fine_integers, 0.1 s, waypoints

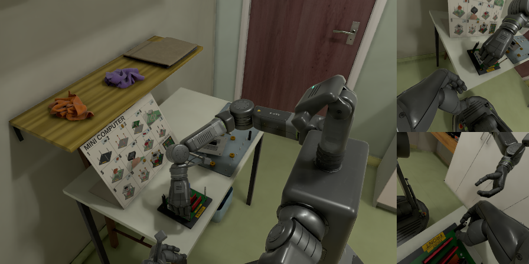R 397 91 64, -15 -2 -99, -44 90 5, 9, tips 15 30 124, 15 65 126, 6 44 71, -10 40 65, -22 40 58. L 333 255 95, -42 -66 -62, -90 23 37, 20, tips 15 -29 124, 21 -64 125, 4 -64 125, -12 -65 122, -27 -67 109. Base. Camera 43 653 990, 37 -67 -64, -87 -49 0
39750,9086,6411,6784,-29087,-203,916,1493,2997,12448,1537,6463,12600,647,4362,7089,-994,4035,6542,-2171,4008,5835,33253,25542,9477,15363,-16566,2689,1961,1529,-2932,12426,2092,-6400,12511,414,-6385,12545,-1239,-6478,12167,-2741,-6687,10906,0,0,0

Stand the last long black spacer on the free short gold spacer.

39798,9039,6600,6916,-29107,-83,871,1493,3009,12448,1537,6363,12500,647,4362,7289,-982,4039,6616,-2170,3908,5935,33255,25572,9468,15403,-16627,2647,1862,1525,-2948,12426,2091,-6367,12561,413,-6379,12548,-1243,-6534,12172,-2734,-6672,10904,14,28,1
